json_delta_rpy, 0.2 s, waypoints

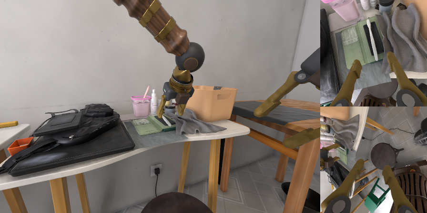R 458 -73 121, 41 42 -81, -57 -57 -59, 50. L 609 183 80, 43 38 -82, 67 -75 0, 66. Camera 171 37 204, 90 38 -22, 39 -92 -1

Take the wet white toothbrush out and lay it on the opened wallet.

{"left": {"position": {"x": -36.8, "y": -18.8, "z": 54.1}, "rotation": {"roll": -0.1, "pitch": 0.4, "yaw": 0.1}, "grip": 0.70}}
